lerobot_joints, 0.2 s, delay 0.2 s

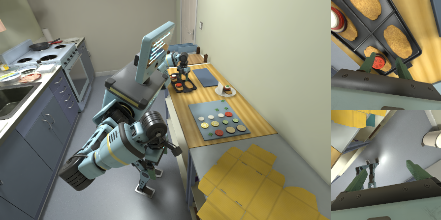R joints 157 76 -96 113 112 -115 41, 378 -411 256, 0 0 -100, 0 -100 0, 110. L joints -45 53 89 122 88 -106 67, 189 596 83, 0 1 -100, 96 -29 -1, 57. Torso joints 387. Base. Camera 565 -743 823, -31 72 -62, 93 36 -6
{"right_j1.pos": 157.0, "right_j2.pos": 76.4, "right_j3.pos": -95.8, "right_j4.pos": 112.7, "right_j5.pos": 111.9, "right_j6.pos": -115.3, "right_j7.pos": 40.7, "right_grip.pos": 100, "left_j1.pos": -45.2, "left_j2.pos": 53.0, "left_j3.pos": 89.4, "left_j4.pos": 121.6, "left_j5.pos": 87.7, "left_j6.pos": -106.1, "left_j7.pos": 67.2, "left_grip.pos": 51, "t1.pos": 387.5, "forward.pos": 0.0, "left.pos": 0.0, "turn_left.pos": 0.0}

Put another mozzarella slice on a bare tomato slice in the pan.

{"right_j1.pos": 157.0, "right_j2.pos": 76.4, "right_j3.pos": -95.8, "right_j4.pos": 112.7, "right_j5.pos": 111.9, "right_j6.pos": -115.3, "right_j7.pos": 40.7, "right_grip.pos": 100, "left_j1.pos": -43.3, "left_j2.pos": 65.1, "left_j3.pos": 84.3, "left_j4.pos": 128.2, "left_j5.pos": 90.6, "left_j6.pos": -103.4, "left_j7.pos": 86.7, "left_grip.pos": 51, "t1.pos": 387.5, "forward.pos": -0.1, "left.pos": 0.1, "turn_left.pos": 0.0}
